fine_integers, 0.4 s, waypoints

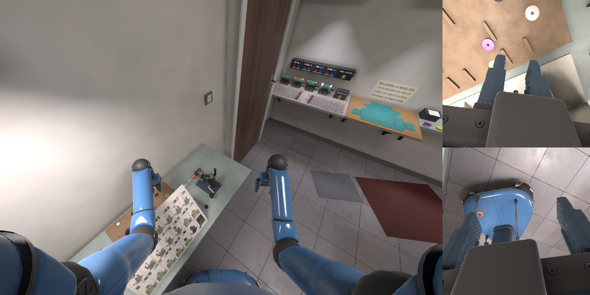R 508 -224 233, 0 0 -100, 0 -100 0, 94. L 528 382 162, 0 0 -100, 26 -96 0, 27. Base. Camera 111 2 962, 69 2 -72, 2 -100 0
50763,-22432,23321,-31411,0,10,9400,52797,38212,16225,-31133,-4163,0,2743,0,0,0

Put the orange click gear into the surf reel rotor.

50764,-22435,23324,-31416,0,5,9400,48508,45342,13199,-28223,-13694,-34,2743,6,0,0
